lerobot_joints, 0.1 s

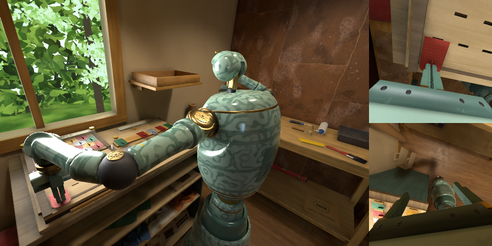R joints 153 90 -115 121 -137 150 -148, 337 -431 240, 0 1 -100, -86 -50 -1, 110. L joints 125 99 -116 82 -131 111 -51, 321 664 71, -6 1 -100, 1 -100 -1, 3. Torso joints 285. Base. Camera -266 687 567, 62 -68 -40, -72 -69 6
{"right_j1.pos": 153.1, "right_j2.pos": 90.5, "right_j3.pos": -115.5, "right_j4.pos": 121.0, "right_j5.pos": -136.7, "right_j6.pos": 150.0, "right_j7.pos": -148.1, "right_grip.pos": 100, "left_j1.pos": 124.5, "left_j2.pos": 99.2, "left_j3.pos": -116.3, "left_j4.pos": 82.3, "left_j5.pos": -131.0, "left_j6.pos": 110.6, "left_j7.pos": -51.3, "left_grip.pos": 3, "t1.pos": 284.6, "forward.pos": 0.0, "left.pos": 0.0, "turn_left.pos": 0.0}

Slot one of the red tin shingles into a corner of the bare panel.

{"right_j1.pos": 153.1, "right_j2.pos": 90.5, "right_j3.pos": -115.5, "right_j4.pos": 121.0, "right_j5.pos": -136.7, "right_j6.pos": 150.0, "right_j7.pos": -148.1, "right_grip.pos": 100, "left_j1.pos": 124.5, "left_j2.pos": 99.1, "left_j3.pos": -116.2, "left_j4.pos": 82.2, "left_j5.pos": -131.0, "left_j6.pos": 110.7, "left_j7.pos": -51.3, "left_grip.pos": 22, "t1.pos": 284.6, "forward.pos": -0.2, "left.pos": 0.2, "turn_left.pos": 0.0}
